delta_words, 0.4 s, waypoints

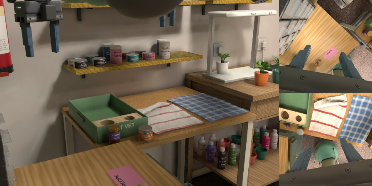R 118 108 1342, -1 100 1, 56 0 83, 70. L -251 126 794, -1 100 0, 57 0 82, 70. Base. Camera 551, 0 30 96, 100 1 0

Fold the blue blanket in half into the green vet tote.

R right 42 down 58 away 9 tipaway 1 cw 21 tipleft 1 L right 95 down 55 away 97 tipaway 1 cw 21 tipleft 1 B500500500
